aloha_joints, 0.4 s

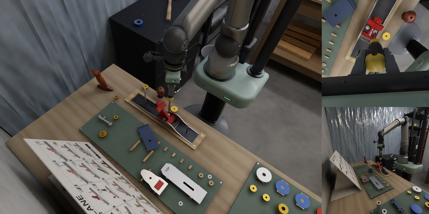R joints 6 2 0 121 0 58 49, 409 -44 1025, -1 0 -100, -82 -57 1, 31. Torso joints 482. Base. Camera 846 237 1639, -46 -34 -82, -62 78 3
[0.111, 0.031, -0.005, 2.110, -0.004, 1.008, 0.850, 0.28, 0.482, 0.000, 0.000, 0.000]

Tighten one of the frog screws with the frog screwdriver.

[0.102, 0.019, -0.020, 2.115, 0.007, 1.003, 1.486, 0.20, 0.482, 0.000, 0.000, 0.000]
